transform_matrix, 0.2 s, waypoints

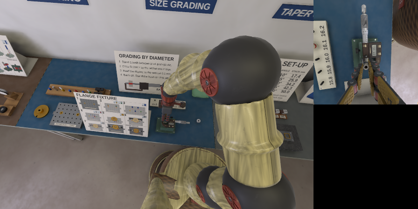R 323 236 115, -16 -1 -99, -98 -16 16, 14. Camera 33 211 937, 40 11 -91, 27 -96 0
matrix: 0.158 -0.975 -0.155 0.323 -0.987 -0.158 -0.014 0.236 -0.011 0.156 -0.988 0.115; gripper: 0.014

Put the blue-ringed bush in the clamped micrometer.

matrix: 0.157 -0.988 -0.007 0.315 -0.987 -0.157 0.012 0.234 -0.013 0.005 -1.000 0.115; gripper: 0.026
